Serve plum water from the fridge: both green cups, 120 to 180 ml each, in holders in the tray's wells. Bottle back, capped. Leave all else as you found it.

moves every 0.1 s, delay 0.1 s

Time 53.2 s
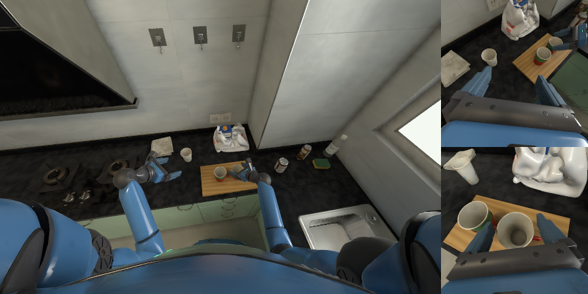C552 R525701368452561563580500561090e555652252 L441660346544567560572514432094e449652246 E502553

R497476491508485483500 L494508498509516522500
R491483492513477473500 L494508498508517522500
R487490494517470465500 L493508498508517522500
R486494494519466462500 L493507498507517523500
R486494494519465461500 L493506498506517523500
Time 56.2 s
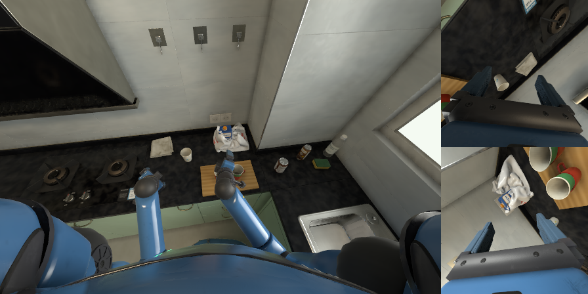C552 R506655354503553585462579452090e554652248 L416670337470577555437440549094e452650231 E502553

L493495497491518521500
L493495497491518521500
L494495497491518521500
L494494497490518521500
L494494496489518521500
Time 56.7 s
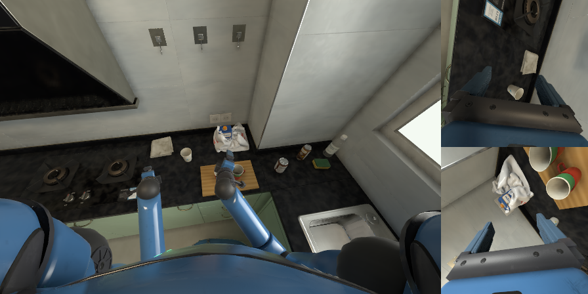C552 R506655354503553585462579452090e554652248 L412668335459573555486435575094e452650228 E502553

L494494496489517521500
L494494497489517522500
L494493498488516521500
L494493497487516521500
L495492497487516521500
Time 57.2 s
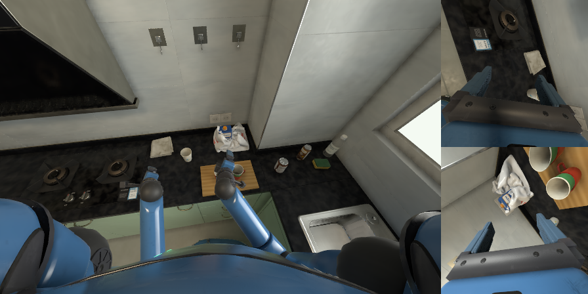C552 R506655354503553585462579452090e554652248 L409664334448566555536458584094e451649226 E502553

L495492497487516521500
L495493498488514519500
L496494498491511515500
L498496499494507510500
hold
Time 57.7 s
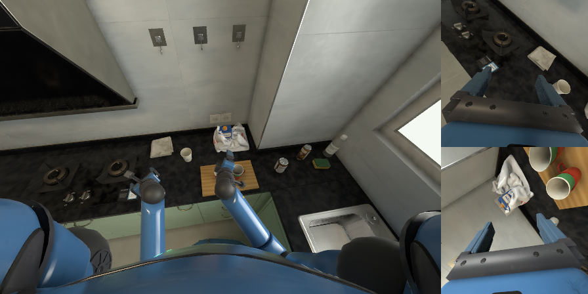C552 R506655354503553585462579452090e554652248 L406661332441558556567496574094e451648223 E502553

hold
hold
B500502503
B500505508
B500508513
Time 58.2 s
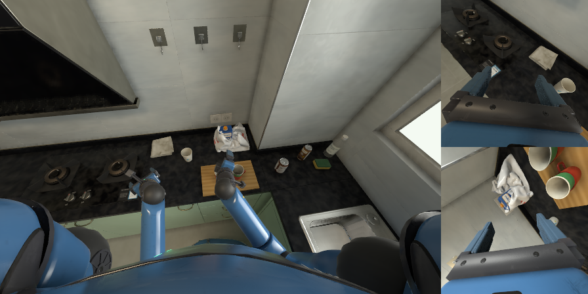C552 R506655354503553585462579452090e554652248 L406660332440557556568500573094e450648223 E502553

B500511518
B500515524
B500518529
B500521534
B500524539
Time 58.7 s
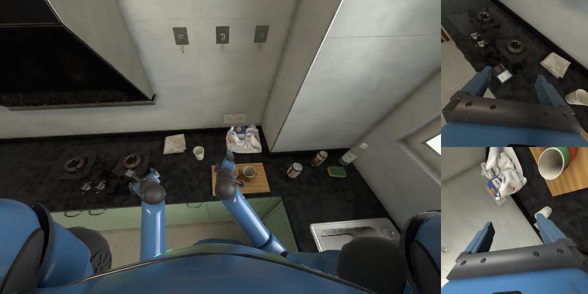C552 R506655354503553585462579452090e555652247 L406660332440557556568500573094e451648223 E502553

B499527543
B499530548
B499533553
B499535557
B498537561
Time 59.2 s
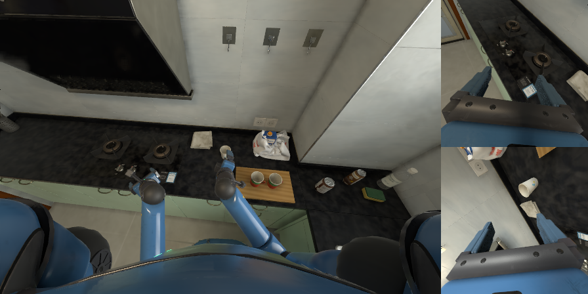C552 R506655354503553585462579452090e556652247 L406660332440557556568500573094e452648224 E502553

B498540564
B498542568
B498543571
B498545574
B498548576
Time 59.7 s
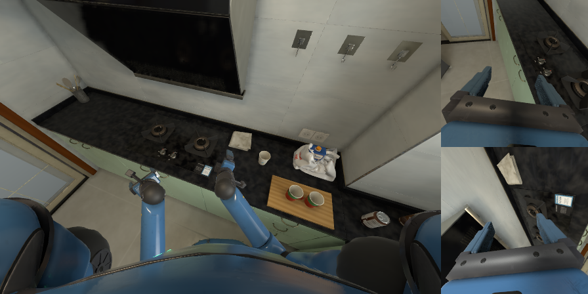C552 R506655354503553585462579452090e557652246 L406660332440557556568500573094e453648224 E502553

R499499499 B498548578
B497549580
B497550582
B497552583
B497551583
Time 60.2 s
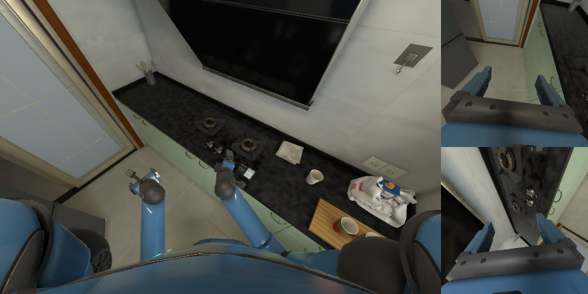C552 R506655354503553585462579452090e557652246 L406660332440557556568500573094e453648224 E502553

B497552584
B497552584
B497552584
B497551583
B497550583
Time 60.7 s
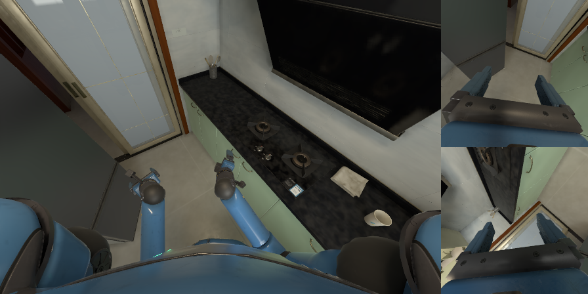C552 R506655354503553585462579452090e558652245 L406661332440558556568500573094e453648224 E502553

B497550581
B497549579
B498548577
B498546575
B498544573
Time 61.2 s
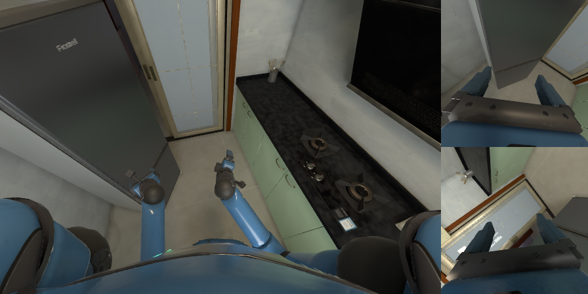C552 R506655354503553585462579452090e557652246 L406660332440557556568500573094e453648224 E502553

B498542570
B498541566
B498539562
B499536559
B499533555
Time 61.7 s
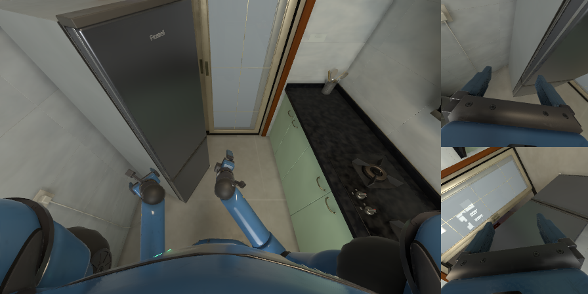C552 R507655354503553585462579452090e557652247 L406660332440557556568500573094e453648224 E502553

B499532551
B499529547
B500525542
B500522537
B500520532
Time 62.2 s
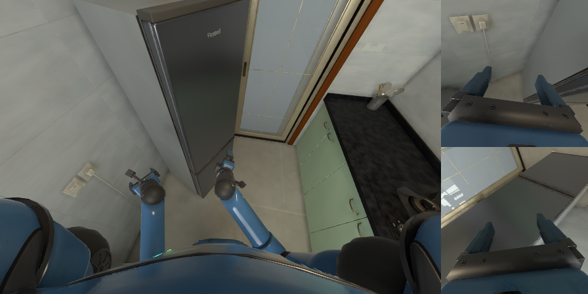C552 R507655354503553585462579452090e556652247 L406661332440558556568500573094e452648223 E502553

B500517527
B500513521
B500510516
B500507511
B500503505
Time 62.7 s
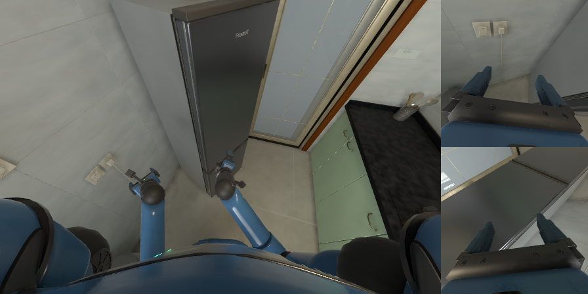C552 R507655354503553585462579452090e555652248 L406660332440557556568500573094e452648223 E502553

hold
hold
hold
hold
hold
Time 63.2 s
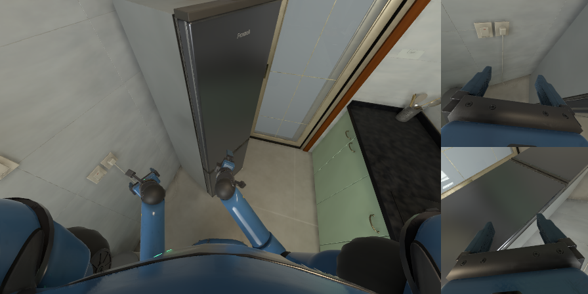C552 R506655354503553585462579452090e554652248 L406660332440557556568500573094e450648223 E502553

R497499502500500500460
R490495510502503499460
R481491520505505497460
R472488529507507496500
R466486534508509495500
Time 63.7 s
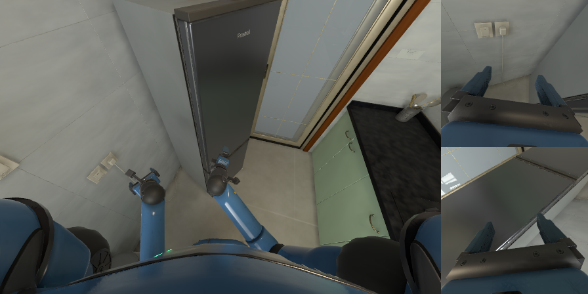C552 R500653361509548587462582458084e549652254 L406660332440557556568500573094e450648223 E502553

R464485536508509495460
R463484535508508495460
R464484535508509496460
R465484534508509496460
R468485533507508496466
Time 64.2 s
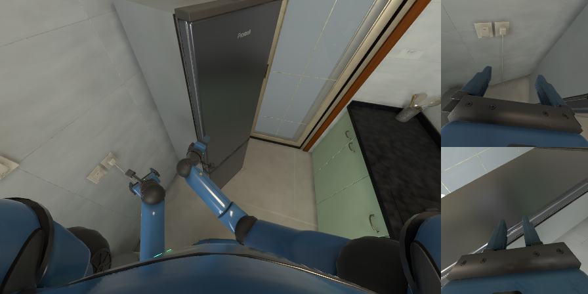C552 R481644380529533590464591479027e525643274 L406660332440557556568500573094e451648223 E502553

R469487531507507496500
R476490531506506497500
R483492532504504498500
R494496529
R504499523
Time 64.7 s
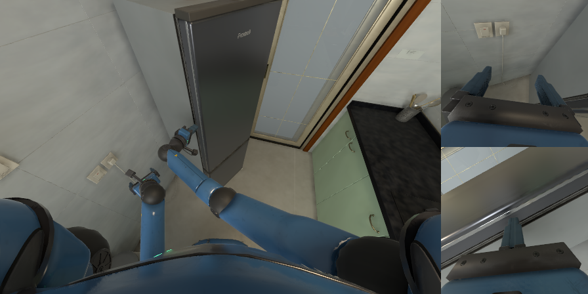C552 R467638398541520589468595493000e504622291 L406660332440557556568500573094e451648223 E502553

R509501517
R511500513
R513500515500500500500
R515500517
R517500517
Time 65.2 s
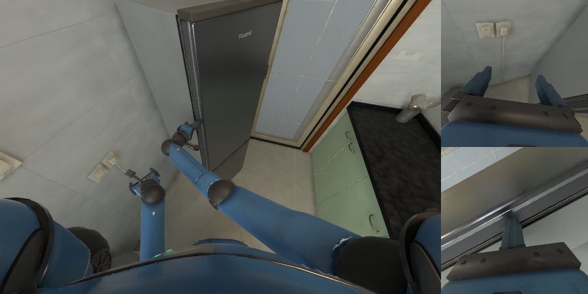C551 R470638404540521589468594492000e504617299 L407660333440557556568499573094e452648225 E502553

R519500515
R521500513499499500500
R524500510
R529500507499500501500
R534500503499500501500
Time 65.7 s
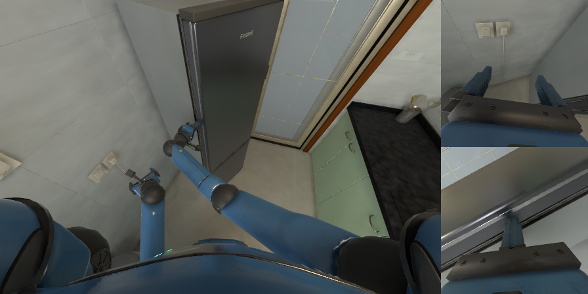C552 R471638402537522590468594490000e508621295 L407661333441558556568499573094e453648224 E502553

R540501498498501502500
R545501494498501502500
R548501492498501502500
R546501493497499502500
R544501495497498503500
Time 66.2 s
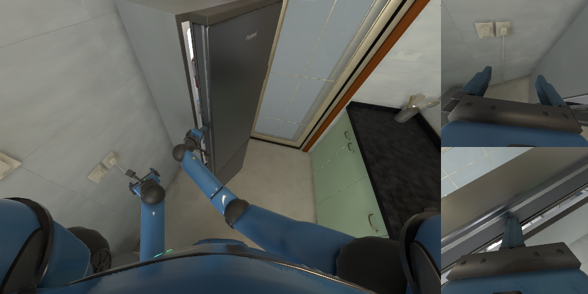C551 R481638395534528590465592485000e518634288 L407660333440557556568499573094e452648225 E502553

R544501494497497503500
R548501493496497502500
R552502491496496502500
R556502491497496503500
R557502493497496503500
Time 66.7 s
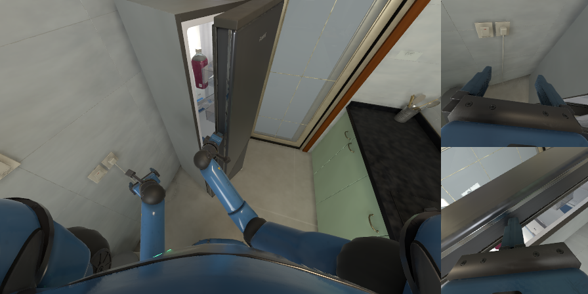C551 R503638381525538589461588474000e534646274 L407660333440557556568499573094e452648224 E502553

R556502495497496503500
R553503498498496502500
R538503503499497501500
R520503510
hold
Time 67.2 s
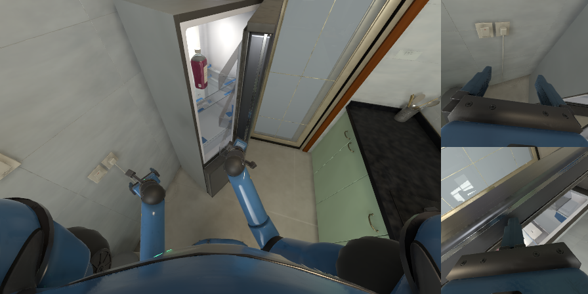C551 R524638374517543589459585466000e548651262 L406660333440557556568500573094e451648225 E502553

R505503514
hold
R520503510499500501500
R541503506498499502500
R555503504498499502500
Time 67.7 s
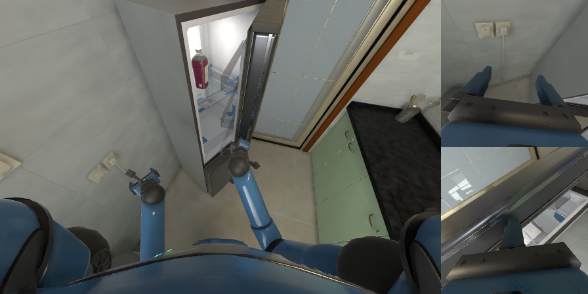C551 R528637372514544589460584464000e551651260 L407660333440557556568499573094e452648225 E502553

R558503505498498502500
R557503508499498502500
R554504511500498502500
R552504514500498502500
R551504516500498502500
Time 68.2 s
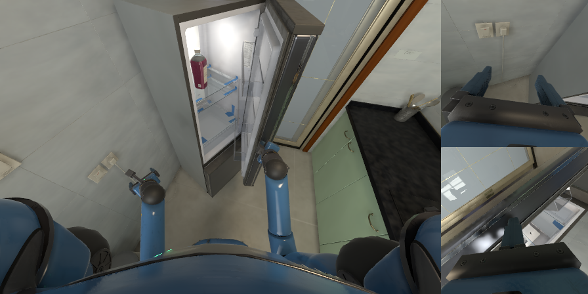C551 R555637369506547588459582459000e555652251 L406660333440557556568500573094e450648226 E502553

R551504518501497502500
R551504520502497502500
R551504522502498502500
R550504524502497502500
R548504526503497502500
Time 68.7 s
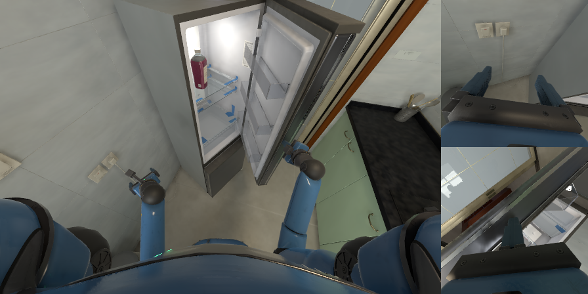C551 R582637370498545589460582458000e557652255 L406660333440557556568500573094e450648226 E502553

R546504528503497502500
R544504530503497502500
R543504531503496502500
R541504533504496502500
R540504534504496502500
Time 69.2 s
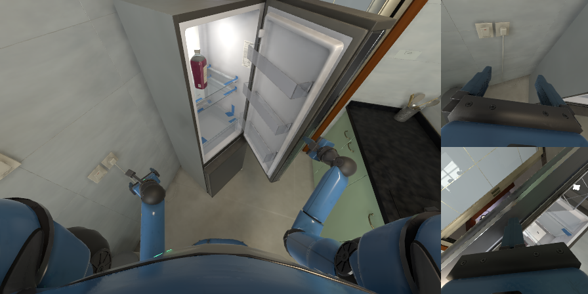C551 R609637378490538592460583462000e568650267 L406660333440557556568500573094e450648225 E502553

R537504535504495503500
R533504535504495503500
R529504534503496502500
R525503533503496502500
R520503532503496502500
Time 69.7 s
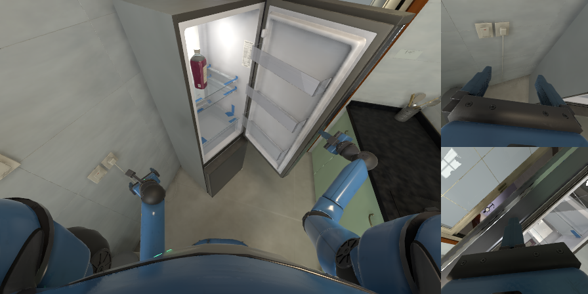C551 R632637388481528594458584467000e585641279 L406660333440557556568500573094e449648225 E502553

R516503530503496501500
R512503528502497501500
R508503526501497501500
R503503523501497501500
R499503520501498501500
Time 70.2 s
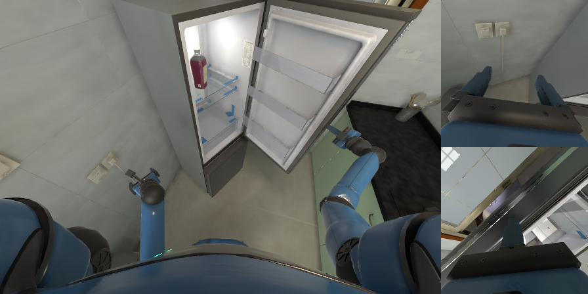C551 R645637397476522595457585470000e598630289 L406660333440557556568500573094e449648225 E502553

R499503512
R500503502
R506503490
R514503479
R520499473
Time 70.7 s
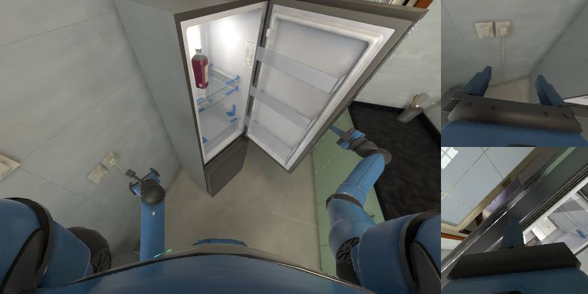C552 R651638394474521594456585469000e604626287 L406661332440558556568500573094e451648222 E502553

R520499473
R513499482
R505500493
hold
hold
